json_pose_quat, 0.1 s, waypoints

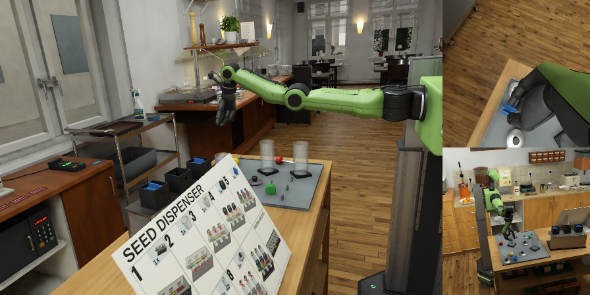R 96 -841 209, 49 -27 -83, -86 -1 -51, 10, tips 15 34 124, 24 59 125, 6 59 125, -10 41 66. Base. Camera 1302 -278 519, -86 -40 -30, -40 91 -8
{"arm": {"position": [0.096, -0.841, 0.209], "rotation": [0.089, -0.651, 0.699, -0.280], "gripper": 0.010, "thumb": [0.015, 0.034, 0.124], "index": [0.024, 0.059, 0.125], "middle": [0.006, 0.059, 0.125], "ring": [-0.010, 0.041, 0.066]}, "base": [0.000, 0.000, 0.000]}

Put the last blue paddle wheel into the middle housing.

{"arm": {"position": [0.096, -0.841, 0.189], "rotation": [0.087, -0.652, 0.700, -0.280], "gripper": 0.011}, "base": [0.000, 0.000, -0.001]}
